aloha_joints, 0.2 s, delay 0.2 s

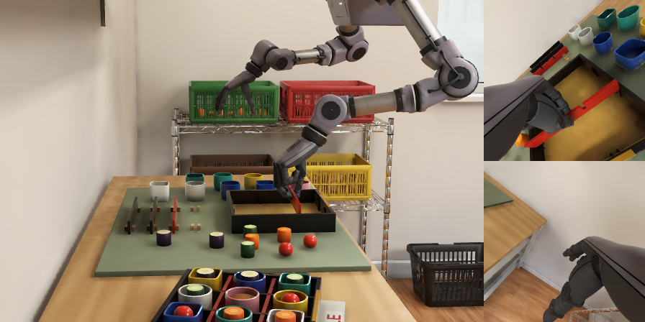R joints -35 45 130 16 -54 34, 340 -380 190, 0 0 -100, 100 0 0, 96, tips 15 -12 123, 26 105 124, 5 106 125, -16 106 122, -40 102 103. L joints -39 16 121 5 -50 10, 247 329 76, -9 2 -100, -100 1 9, 1, tips 17 -37 125, 21 -53 124, 5 -53 125, -11 -40 66, -27 -38 60. Torso joints 732. Base. Camera 482 1916 478, -7 -98 -20, -100 7 0
[-0.689, 0.271, 2.120, 0.095, -0.870, 0.173, 0.01, 0.017, -0.037, 0.125, 0.021, -0.053, 0.124, 0.005, -0.053, 0.125, -0.011, -0.040, 0.066, -0.027, -0.038, 0.060, -0.607, 0.791, 2.270, 0.278, -0.946, 0.600, 1.00, 0.015, -0.012, 0.123, 0.026, 0.105, 0.124, 0.005, 0.106, 0.125, -0.016, 0.106, 0.122, -0.040, 0.102, 0.103, 0.732, 0.000, 0.000, 0.000]

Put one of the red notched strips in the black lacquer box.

[-0.687, 0.271, 2.110, 0.103, -0.861, 0.171, 0.00, 0.018, -0.049, 0.122, 0.020, -0.043, 0.120, 0.005, -0.050, 0.125, -0.011, -0.040, 0.066, -0.027, -0.038, 0.060, -0.607, 0.792, 2.270, 0.278, -0.945, 0.600, 1.00, 0.015, -0.012, 0.123, 0.026, 0.105, 0.124, 0.005, 0.106, 0.125, -0.016, 0.106, 0.122, -0.040, 0.102, 0.103, 0.732, 0.000, 0.000, 0.000]
